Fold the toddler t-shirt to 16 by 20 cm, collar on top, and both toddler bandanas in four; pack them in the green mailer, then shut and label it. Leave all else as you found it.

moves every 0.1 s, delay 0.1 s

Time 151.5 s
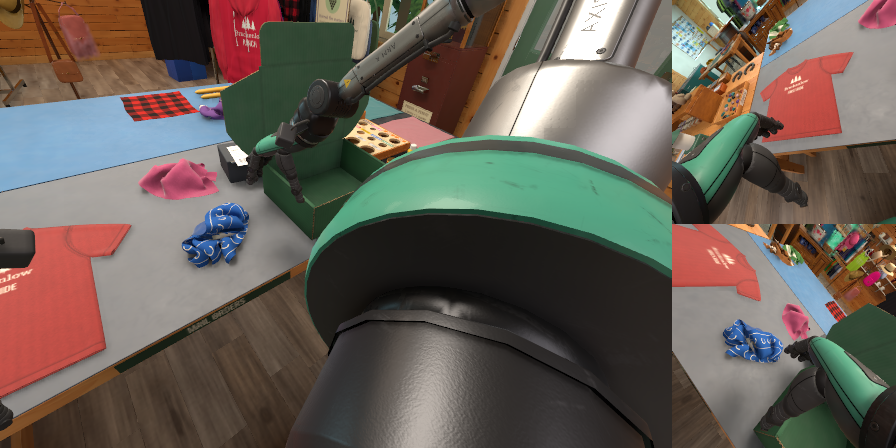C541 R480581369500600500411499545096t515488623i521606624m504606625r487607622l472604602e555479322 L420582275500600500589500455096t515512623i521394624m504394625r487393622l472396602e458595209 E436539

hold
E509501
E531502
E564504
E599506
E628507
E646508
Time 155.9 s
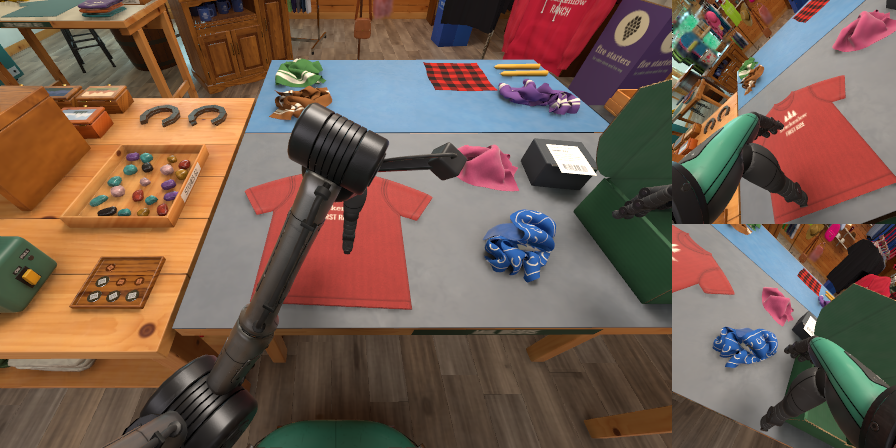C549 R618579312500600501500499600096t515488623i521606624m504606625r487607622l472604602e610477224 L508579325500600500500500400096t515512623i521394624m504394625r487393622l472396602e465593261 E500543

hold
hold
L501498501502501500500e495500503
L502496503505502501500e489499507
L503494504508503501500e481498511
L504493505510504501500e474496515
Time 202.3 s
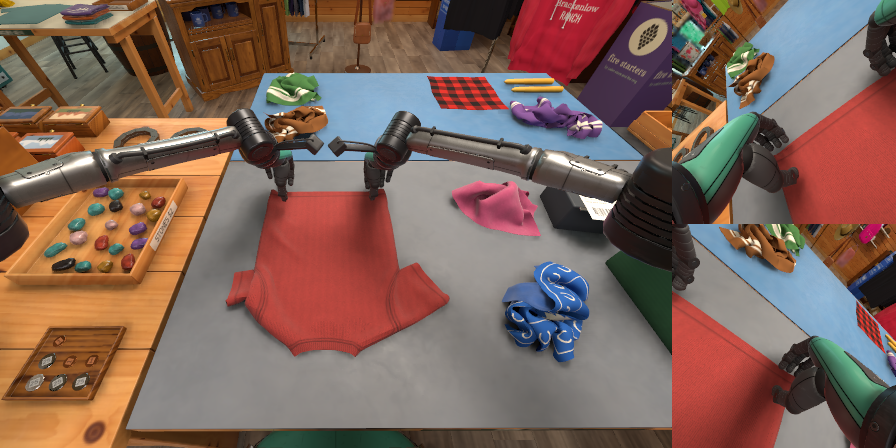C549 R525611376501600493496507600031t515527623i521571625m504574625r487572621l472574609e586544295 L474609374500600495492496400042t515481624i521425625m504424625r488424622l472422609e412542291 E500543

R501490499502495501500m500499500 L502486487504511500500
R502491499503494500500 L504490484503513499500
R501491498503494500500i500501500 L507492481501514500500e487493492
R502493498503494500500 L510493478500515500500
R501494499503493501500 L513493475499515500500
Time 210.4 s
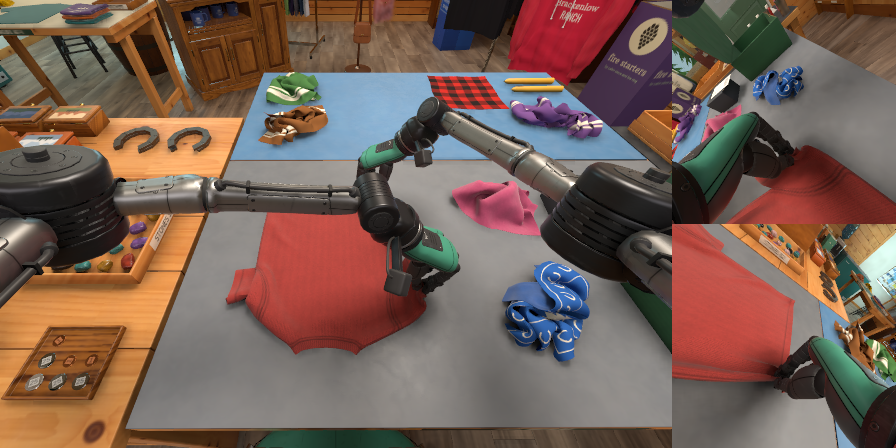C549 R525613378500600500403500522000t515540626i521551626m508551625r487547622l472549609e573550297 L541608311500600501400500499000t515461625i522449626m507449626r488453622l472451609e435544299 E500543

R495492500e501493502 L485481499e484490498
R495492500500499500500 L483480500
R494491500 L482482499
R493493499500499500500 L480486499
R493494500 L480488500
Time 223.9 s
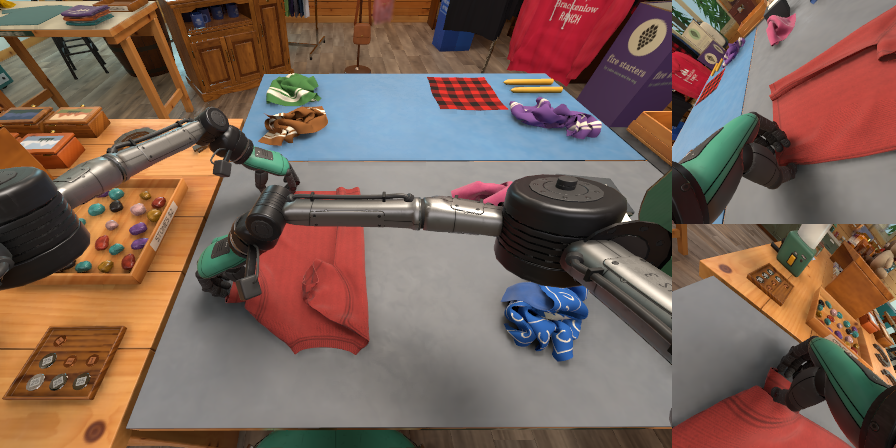C549 R455617313500600500400500499022t515526625i521563625m504561626r487562622l472564609e559554298 L469618376500600500403500475023t515473624i521435625m504435625r488434622l472432609e424549295 E500543

R499504500i500495500m500494500r500495500l501495500 L503501502t500496500i500504500m500504500r500505500l500505500
R499504500t500501500i500495500m500494500r500495500l500495500 L503501502t500496500i500504500m500504500r500505500l500505500
Ri500495500m500494500r500495500l500495500 L503501501t500496500i500504500m500504500r500505500l500504500
Ri500495500m500494500r500495500l500495500 L504501501t500496500i500504500m500504500r500505500l500505500
Ri500495500m500494500r500495500l500495500 L504501501t500496500i500503501m500504501r500505500l500505500
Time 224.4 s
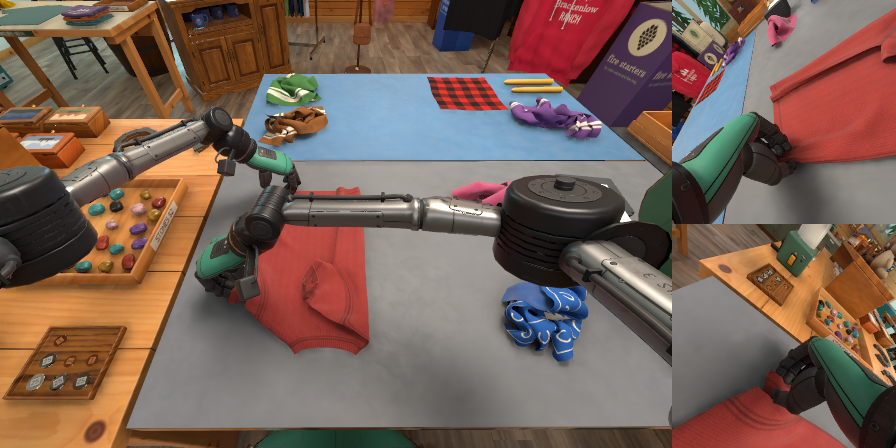C549 R455617313500600500400500499014t515524624i521555626m504551626r487554622l472556609e559554298 L471618376500600500403500475009t515467624i521443625m504442625r488443622l472441609e426550296 E500543

Ri500495500m500495500r500495500l500495500 Lt500495500i500503501m500504501r500505500l500505500
Ri500494499r500495500l500495500 Lt500495500i500504501m500504501r500505500l500505500
Ri500494499 Lt500494500i500505500m500505500r500505500l500505500
Rt501513498i499496498m501497498 L499502501t500493500i500506499m500506500r500505500l501505500
Rt503529492i498489495m501494496 Lt500492499i500506498m500506499r500504500l501504500
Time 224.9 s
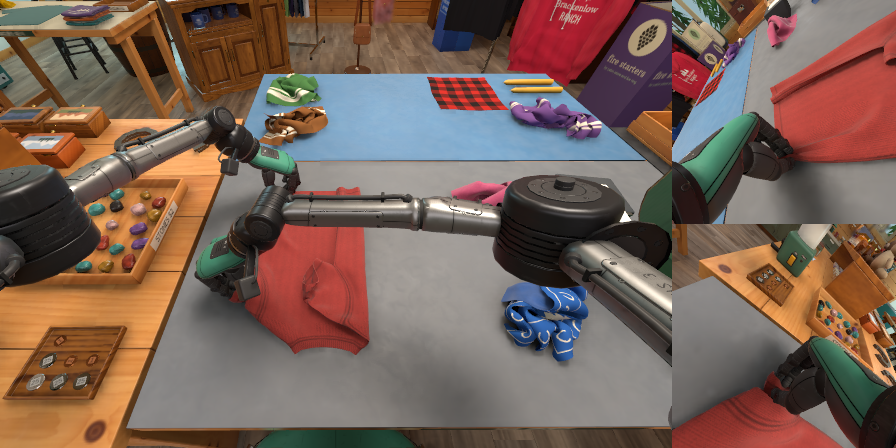C549 R455617313500600500400500499006t515526624i521547625m504546625r487547622l472549609e559554298 L472618377500600500403500475001t515464626i521448626m504448626r488451622l472449609e426549296 E500543

Rt505542483i498483491m501490494 Lt501488496i500507497m500503498
Rt505540480i499481490m501490494 Lt503471488i498516493m501507496
Rt505539480i499479489 Lt505458477i497524488m501511493
Rt505539479i498478488 Lt505454473i496527486m501513493
Rt505539479 Lt505455473
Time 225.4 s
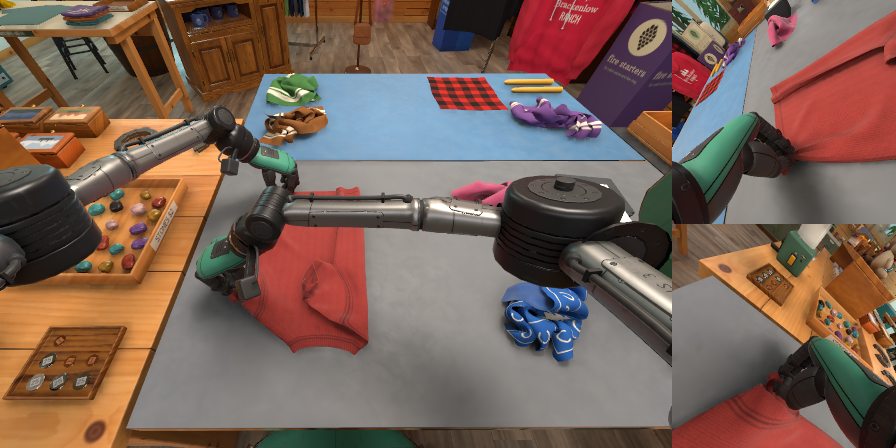C549 R455617313500600500400500499000t515534623i521548625m504545625r487547622l472549609e559554298 L472618377500600500403500475000t516461625i522448626m503451625r488453622l473451609e426549296 E500543

Rt505539479i497477488 Lm502511494
hold
Rt506539479
Rt506540478
R499501500
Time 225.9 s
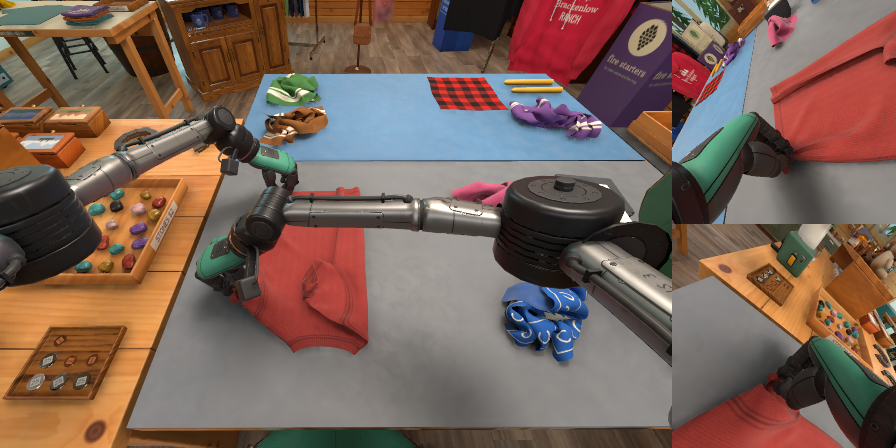C549 R455617313500600500400500499000t515534623i521547625m504545625r487547622l472549609e559554298 L472618377500600500403500475000t516460625i521447626m503453624r488453622l473451609e426549296 E500543

R497498500e497495502
R495493499
R494489499
R495485499 L500500500
R498484499 L500497499
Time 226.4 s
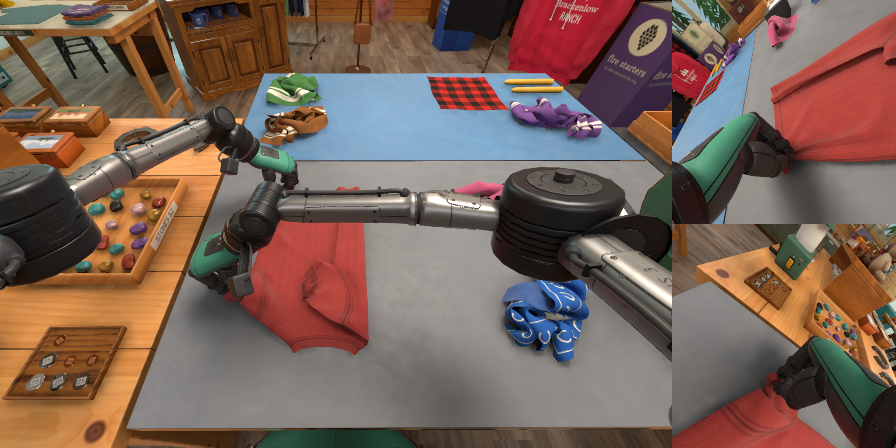C549 R453612313500600500400500499000t515535623i521547625m504545625r487547622l472549609e558551299 L472617376500600500403500475000t516460625i521447626m503453624r488453622l473451609e426549296 E500543

R501482499 L501494499500501500500
R505480499 L501493500
R508479499 L503492500i496529485
R512480498 L503492500
R514481498 L503491500e498493502
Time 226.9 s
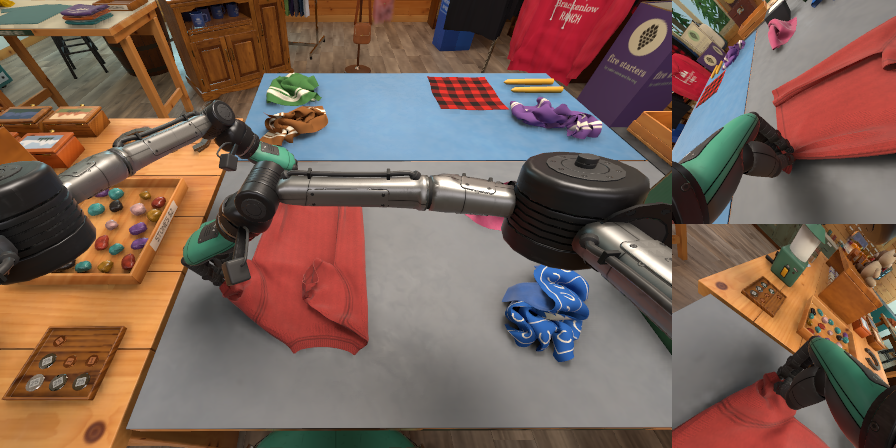C549 R455603312500600500400500499000t515535623i521547625m504546625r487547622l472549609e562547299 L473615376500600500403500476000t516459625i522447627m503453624r488453622l473451609e425548296 E500543

R515483499 L504491500500501500500t505457474
R516486499t506540479 L505491500
R517487500m501489493 L505492500
R517488500 L505492500
R518490499e517492499 L506493500500501500500
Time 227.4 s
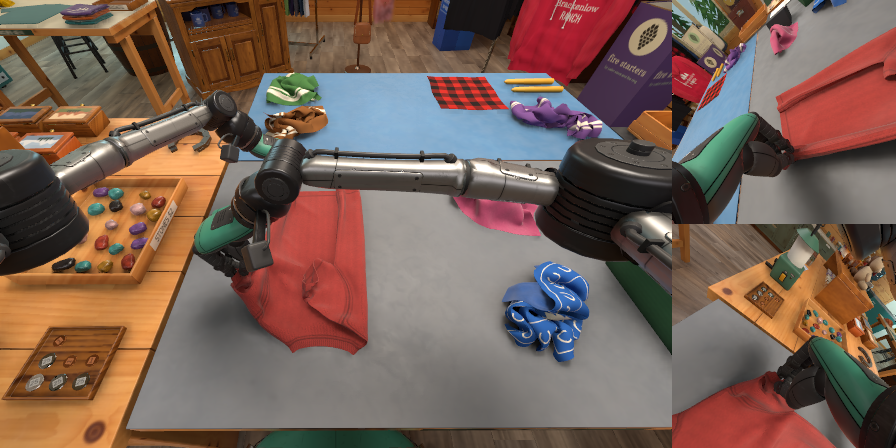C549 R464596312500600500400500499000t515535623i521548625m504546625r487547622l472549609e570544299 L475610376500600500403500477000t517459625i523447627m503454624r488453622l473451609e425545296 E500543

R519492499 L507494500
R519493500 L507495500
R518493500 L507495500
R518495500 L506496499500501500500
R516496500 L505497499
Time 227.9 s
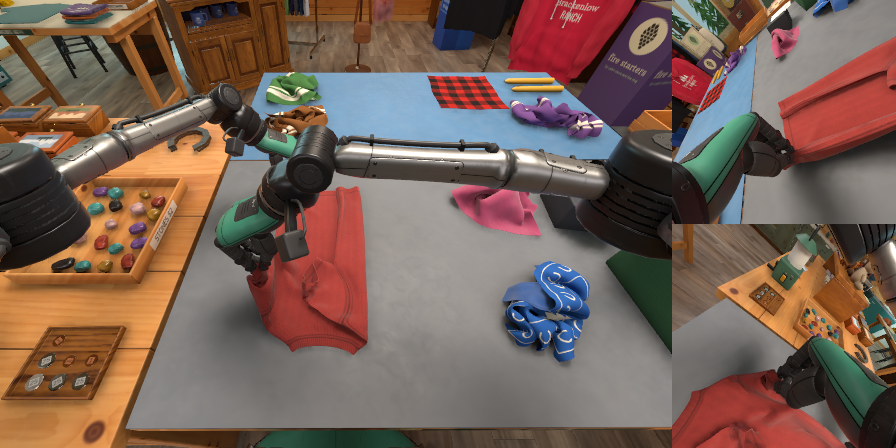C549 R473592311500600500400500499000t515535623i521548625m504546625r487547622l472549609e579542298 L478608376500600500402500478000t517459625i523447627m503454624r488453622l473451609e426544297 E500543

R514497500 L504498500
R510498499 L503499500
R506500500
hold
R500500500
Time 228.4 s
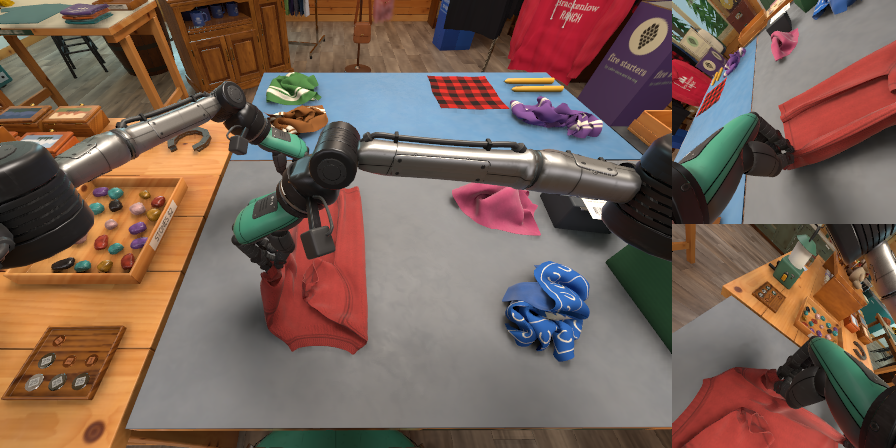C549 R477592312500600500400500499000t515535623i521548625m504546625r487547622l472549609e583542296 L479607376500600500402500479000t517459625i523447627m503454624r488453622l473451609e427544297 E500543

hold
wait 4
R505500500 L502499500
R509501500 L504499500
R514502500 L505499500500501500500
R516503499 L506499500
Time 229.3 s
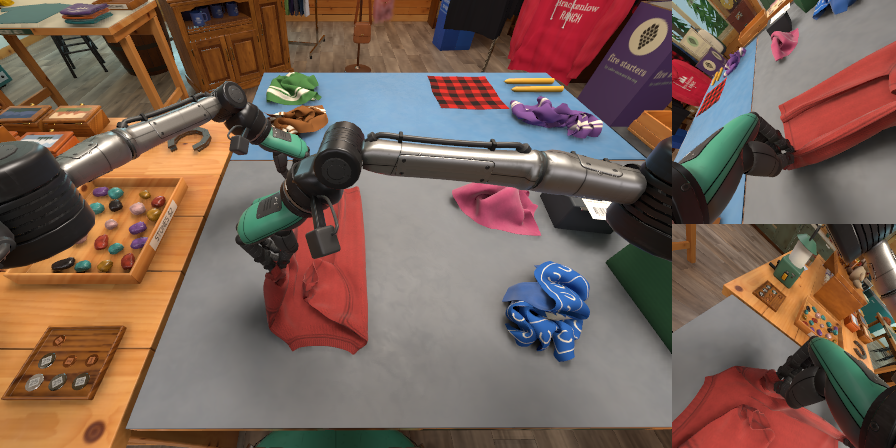C549 R480592311500600500400500499000t515535623i521548625m504546625r487547622l472549609e586542295 L480607376500600500402500479000t517459625i523447627m503454624r488453622l473451609e428544297 E500543

R518505500 L506500500
R518506500 L506501500
R518508500e515499492 L506502500
R519509500 L506502500500501500500
R519510500 L506503500
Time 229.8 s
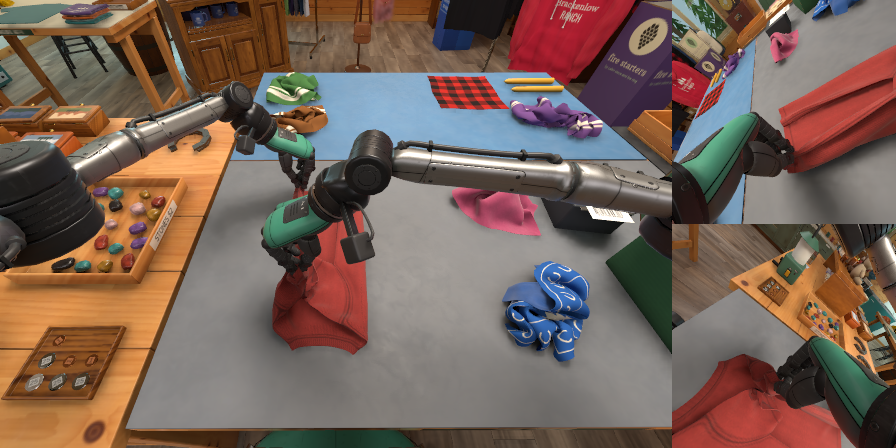C549 R489595312500600500400500499000t515535623i521548625m504546625r487547622l472549609e594542291 L483608376500600500402500479000t517459625i523447627m503454624r488453622l473451609e430545298 E500543

R519512499 L506504499
R517514499 L505505500500501500500
R516516500 L505505500
R514516500 L504506500
R512516500 L503506500
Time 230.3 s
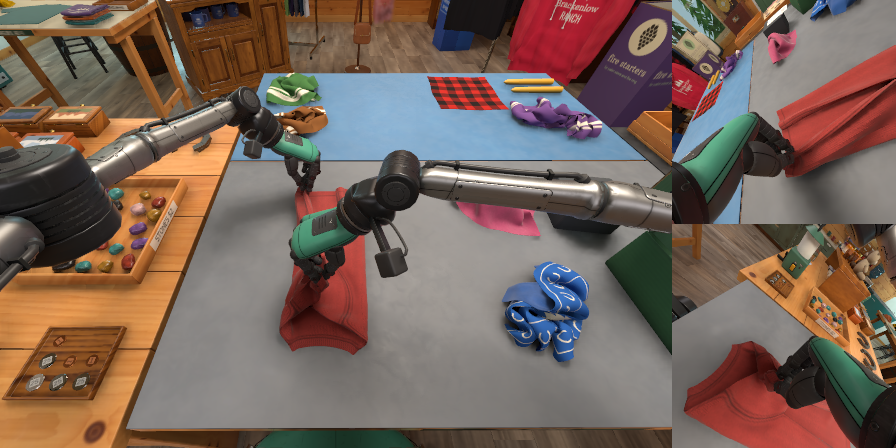C549 R498603312500600500400500499000t515535623i521548625m504546625r487547622l472549609e600545286 L486611376500600500402500481000t517459625i523446627m503454624r488453622l473451609e434546299 E500543

R510515500 L503506500
R508514500 L502505500501501500500
R506512500 L501504500
R504511499 L500504500
R502507499
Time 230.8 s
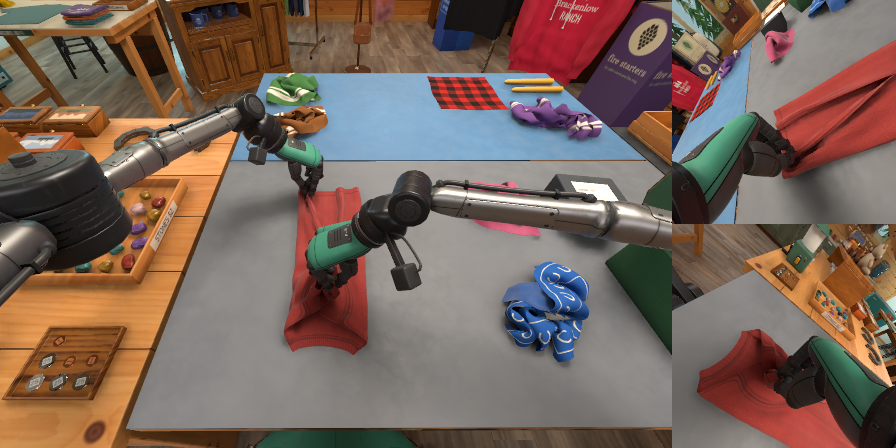C549 R502610312500600500400500499000t515535623i521548625m504546625r487547622l472549609e603548284 L487613376500600500402500482000t517459625i523446627m503454624r488453622l473451609e435547298 E500543

R501502500
hold
hold
hold
R496496499 L500499500
R493492499 L499497500
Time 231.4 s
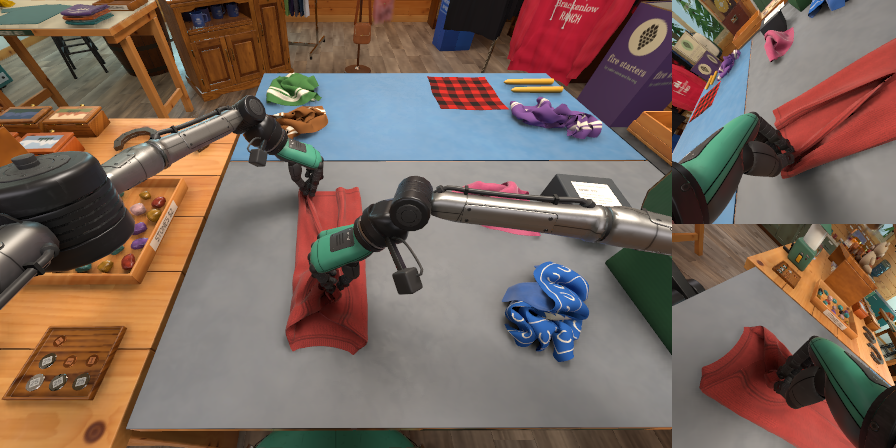C549 R501610312500600500400500499000t515535623i521548625m504546625r487547622l472549609e602548284 L487613376500600500402500482000t517459625i523446627m503454624r488453622l473451609e435547298 E500543

R490488500 L497496499
R489488501 L496496499
R486487500e491493509 L497496500
R485488500 L497495500
R485490500 L497496500
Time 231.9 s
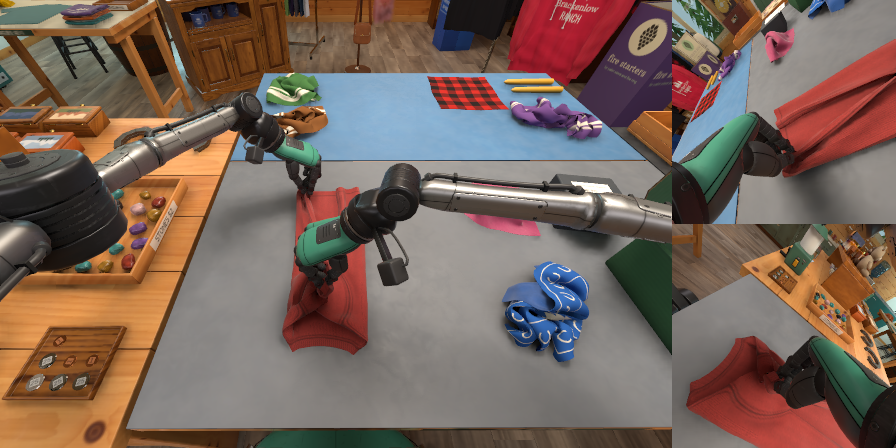C549 R495604312500600500400500499000t515536623i521548625m504546625r487547622l472549609e598546288 L485611376500600500402500482000t517459625i523446627m503454624r488453622l473451609e433547298 E500543

R485493500 L496497500
R483496500 L496499500
R482499500 L496499500
R480501499 L496500499
R481501500 L496500499
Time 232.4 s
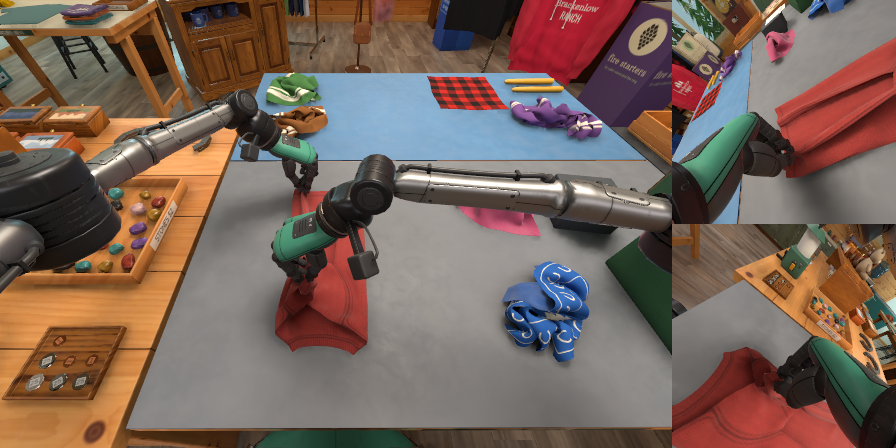C549 R486603312500600500400500499000t515536623i521548625m504546625r487547622l472549609e591546292 L483611376500600501402500482000t517459625i523446627m503454624r488453622l473451609e432546298 E500543

R485502499 L497500500
R491502500 L498499500
R498504499 L500500500
R503506500 L501501500
R507508500 L502503499
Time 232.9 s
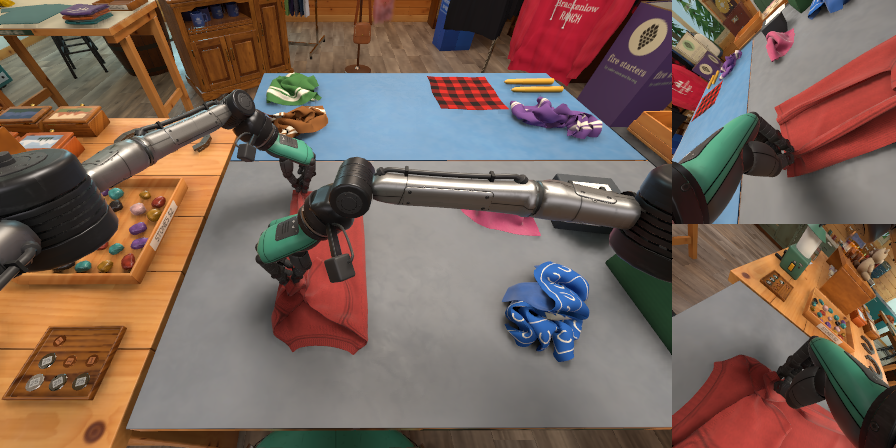C549 R483605312500600500400500499000t515536623i521548625m504546625r487547622l472549609e588548293 L483611376500600500402500482000t517459625i523446627m503454624r488453622l473451609e432547298 E500543

R510509500 L503503499
R513510500 L503503500
R514511499 L504503500
R515510500e511500494 L504503500
R513509499 L503503500
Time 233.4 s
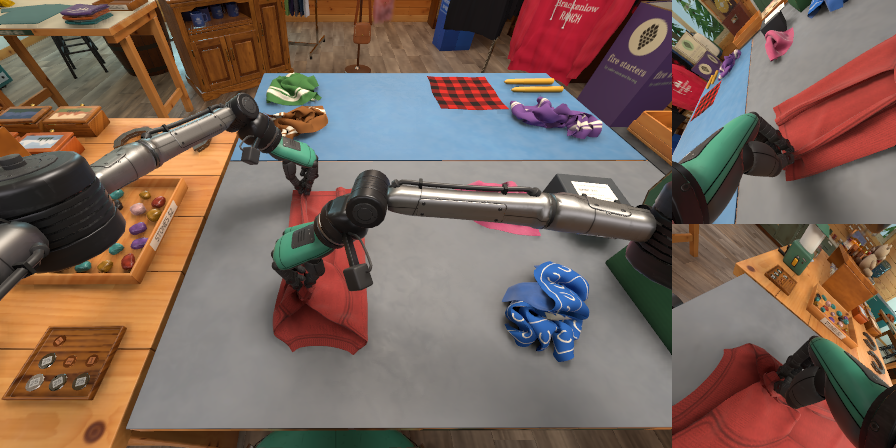C549 R489610312500600500400500499000t515536623i521548625m504546625r487547622l472549609e593549290 L484613376500600500402500482000t517459625i523446627m503454624r488453622l473451609e433547298 E500543

R508504500
R503502499
hold
R500500500
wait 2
R501500500 L502500499
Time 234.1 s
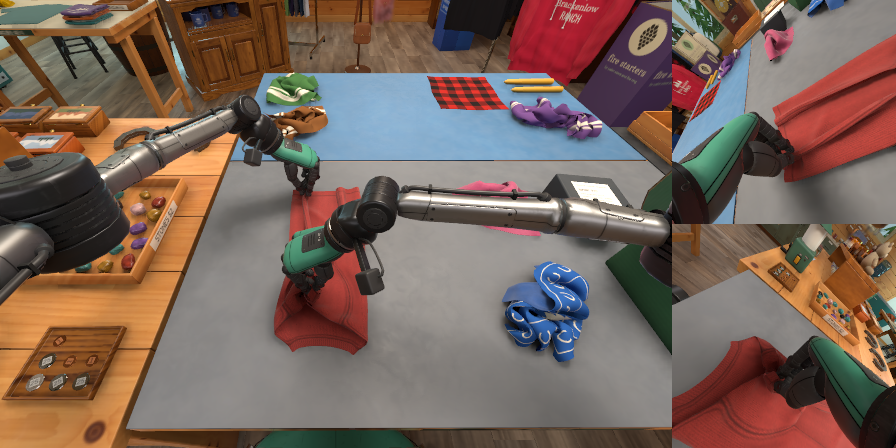C549 R491611312500600500400500499000t515536623i521548625m504546625r487547622l472549609e594549289 L485613376500600500402500482000t517459625i523446627m503454624r488453622l473451609e434548298 E500543

R502500500 L504500499
R503501500 L506500500
L507500500
R502500500 L507499500m502508495
R502500500 L505499500
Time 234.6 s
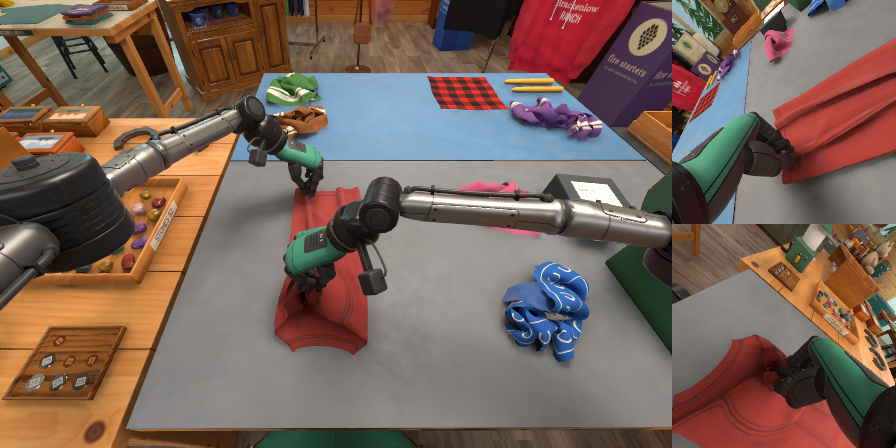C549 R492611312500600500400500499000t515536623i521548625m504546625r487547622l472549609e595549289 L487614376500600500402500482000t517459625i523447627m503454624r488453622l473451609e436548298 E500543

L503499500
R501500499
hold
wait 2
Rt505535482i497481490m501492495r500502500l500502501 L501500500t503462479i496525488m500506496r499497500l499498501
R502500500t502515493i499499498m500507499r500508500l498510502 L502500500t500485492i498507496m499492500r499489501l498491502
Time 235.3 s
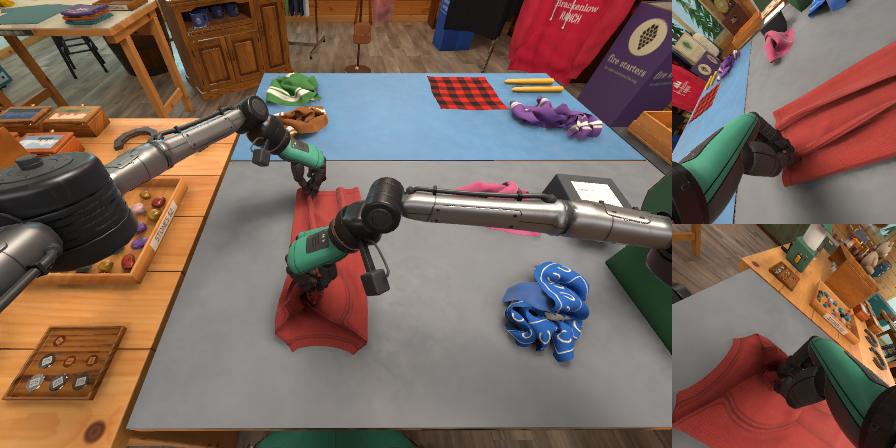C549 R493612312500600500400500499000t515536623i521548625m505547625r487547622l472550609e595549289 L488613376500600500402500482000t517459625i522446627m504454624r488453622l472451609e436548299 E500543

R503500500t500491500i500520501m499520501r500525501l499521501 L503500500t499513499i499485499m499478502r499478502l498479501
R504500500t500481501i500524501m499530502r500526500l500523500 L503500500t498524500i499480499m500474502r500478500l500477500
R503499500t500475503i499522500m499524500l501515499 L503499500t498529501i499479499m501480501r501486499l501484499
R504500500t500486501i499514499m500512499r500509499l501508499 L503499500t499517501m501488500r501491498l501492499
R504500500t500496500i500506499m500502499l501506499 L503499500t500505500i500496500m500495500r500494499l501494499
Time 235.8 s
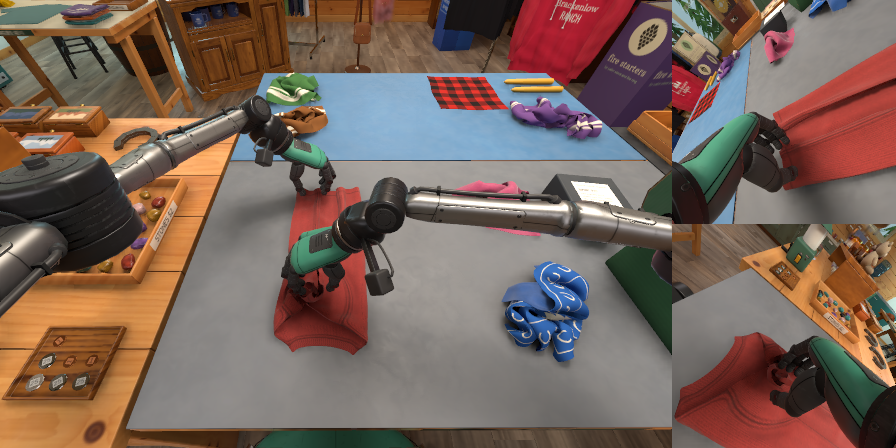C549 R495612312500600500400500499044t515517624i521574625m504577625r487575622l471574610e597549288 L490613376500600500402500482044t515484624i521424625m504425625r488428622l472426610e438548299 E500543

R505500500 L504500500
R505500500 L504500500t500498500r500498500
R505500500 L504500499
R505500500 L505499499
R506500500 L505499500
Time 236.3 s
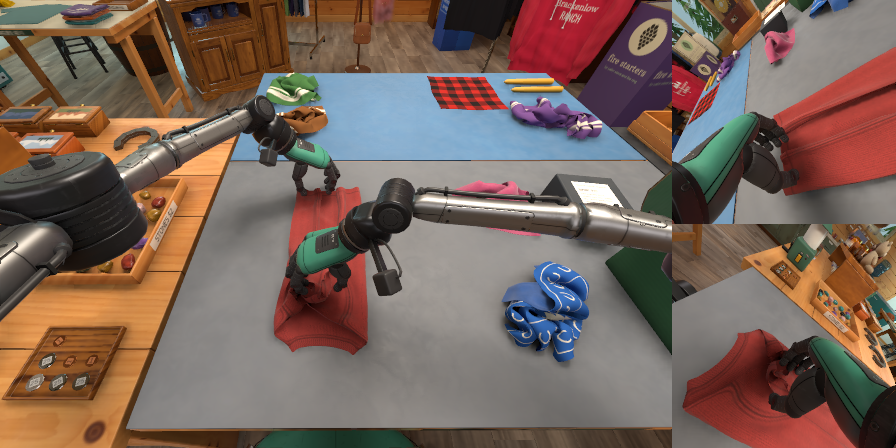C549 R497612312500600500400500499045t515517624i521577625m504576625r487577622l472579609e599549286 L492613376500600500402500482044t515483624i521424626m504424626r488423621l472421609e439548299 E500543

R507500499 L507499500
R509499499 L508500500e507496502
R510499500 L509500500
R511500500 L510499500
R511500500 L511499499
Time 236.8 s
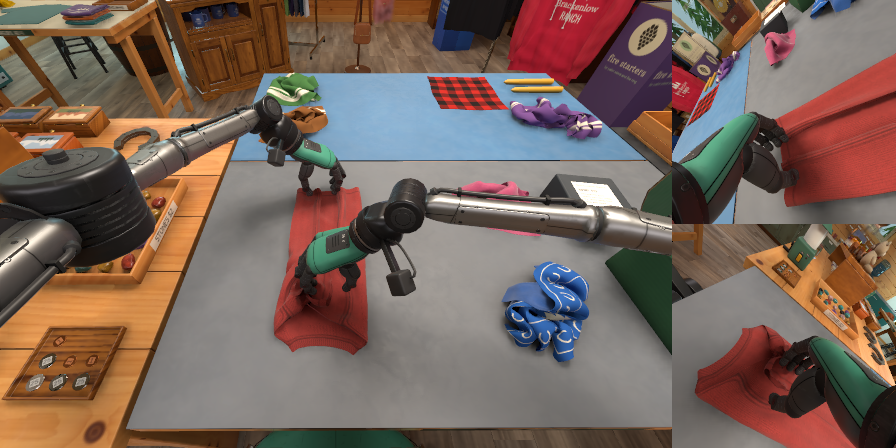C549 R501612312500600500400500499045t515517624i521577625m504577625r487577622l472579609e602549284 L496614376500600500402500482044t515483624i521424626m504424626r488423621l472421609e442547299 E500543

R513500500 L510500500
R513499500 L508500500
R513500500500501500500 L506499500
R512498499500504500500 L501497500500499500500
R512495499500507500500 L499494499500498500500
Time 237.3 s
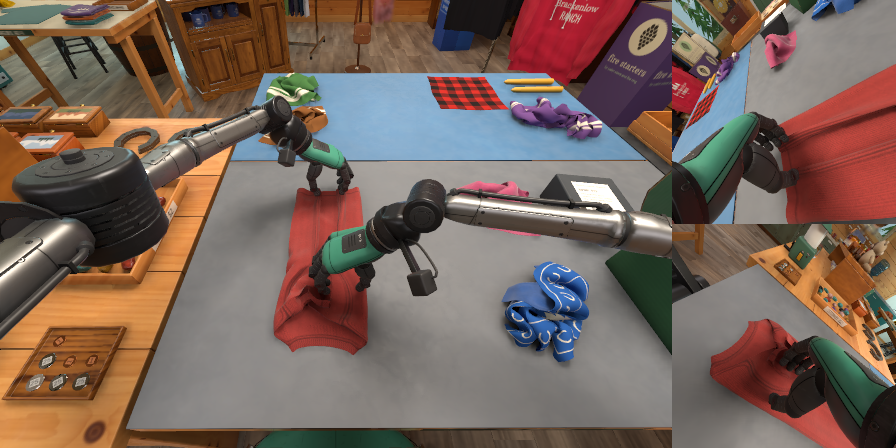C549 R508612312500600500400500501045t515517624i521577625m504576625r487577622l472579609e607548280 L499613376500600500402500482044t515483624i521424626m504424626r488423621l472421609e445547300 E500543

R512490498500509500500 L496490496500497500500
R513486497500509500500 L495485494500497500500
R513482497500509499500e514487489 L493481494500497500500
R513479496500509499500e513486489 L492478493500497500500
R513477496499509500500e515486487 L489476492500497500500
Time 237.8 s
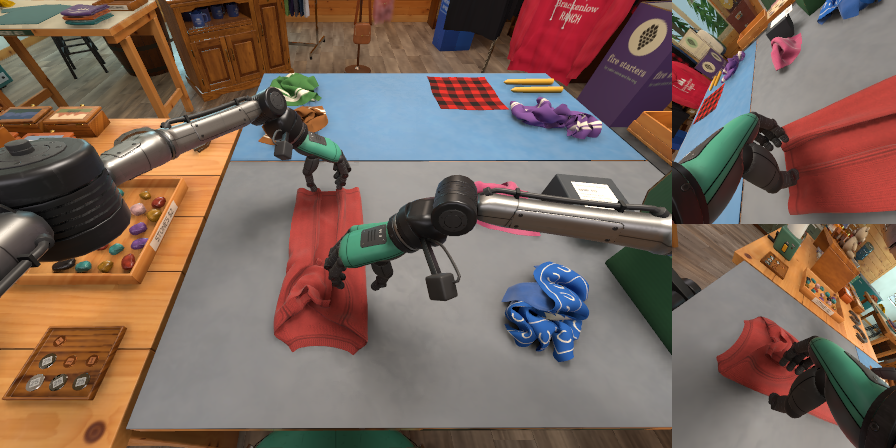C549 R514604311500600501401500517045t515517624i521577625m504576625r487577622l472579609e614543274 L497606374500600501403500477044t515483624i521424626m504424626r488423621l472421609e433543299 E500543

R513477496499509500500 L489476491499497500500
R508485497 L492483494
R503493499500502500500
hold
hold
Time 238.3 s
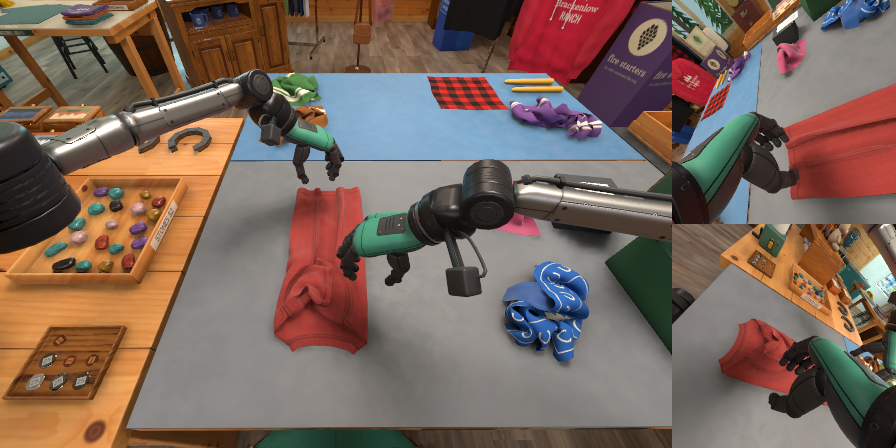C549 R518598310500600500403500525045t515517624i521577625m504576625r487577622l472579609e617540271 L494599372500600500403500474044t515483624i521424626m504424626r488423621l472421609e426540298 E500543

hold
R494500499500498498500
R489501499500496497500
R484502499500495496500
R483504500499494495500
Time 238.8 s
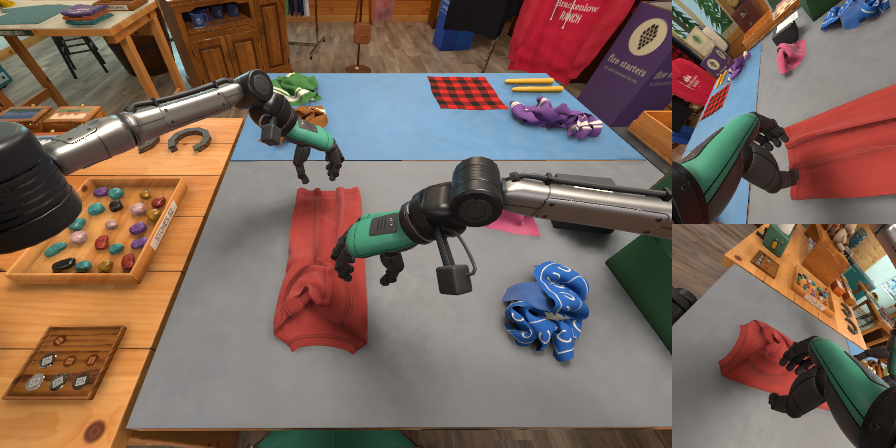C549 R513599309504600500402504520045t515517624i521577625m504576625r487577622l472579609e614540275 L494599372500600500403500474044t515483624i521424626m504424626r488423621l472421609e426540298 E500543

R482506499499493494500
R483508499499492494500
R484510499500492494500
R486512499500492494500
R490513499500492495500
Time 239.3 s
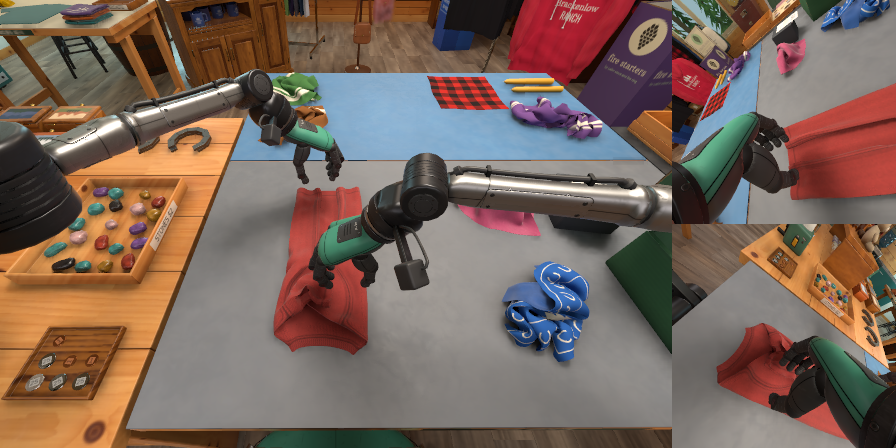C549 R507603309514599499401514508045t515517624i521577625m504576625r487577622l472579609e603542285 L494599372500600500403500474044t515483624i521424626m504424626r488423621l472421609e426540298 E500543

R493514499499494496500
R496516499500496498500
R497517499500497500500
R499516500500498500500
R499514499500498500500
